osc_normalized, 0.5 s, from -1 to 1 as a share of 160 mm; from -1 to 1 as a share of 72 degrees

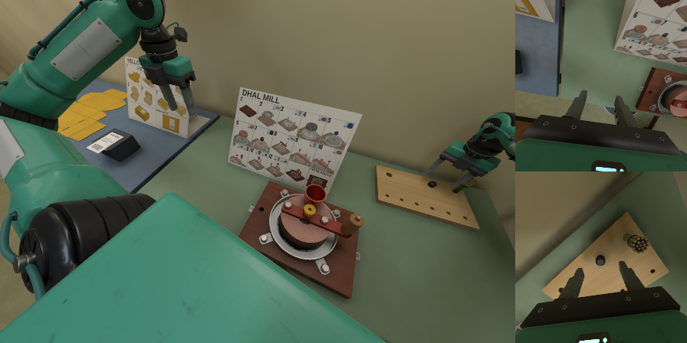R 789 -286 73, 0 0 -100, -33 -94 0, 67. L 367 460 300, 0 0 -100, 17 -99 0, 53. Base. Camera 119 44 548, 54 36 -76, 56 -83 0

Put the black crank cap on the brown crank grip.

[0.004, 0.002, -0.008, 0.000, 0.000, 0.000, -0.22, 0.000, 0.000, 0.000, 0.000, 0.000, 0.000, 0.03, 0.000, 0.000, 0.000]
